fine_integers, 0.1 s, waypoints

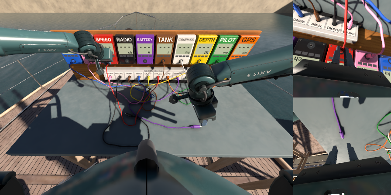R 341 -217 81, 1 -37 -93, 100 1 0, 31. L 649 213 158, 70 0 -71, 1 100 0, 13. Base. Head 0 46. Camera 109 0 440, 70 0 -72, 0 -100 0
34120,-21688,8099,20001,20221,-3837,3082,64934,21274,15819,81,23624,-12,1285,0,0,0,-5,8012

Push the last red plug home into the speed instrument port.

34221,-21774,8152,20004,20230,-3850,3082,65738,21375,15912,6,23617,21,0,17,57,-3,-123,7950
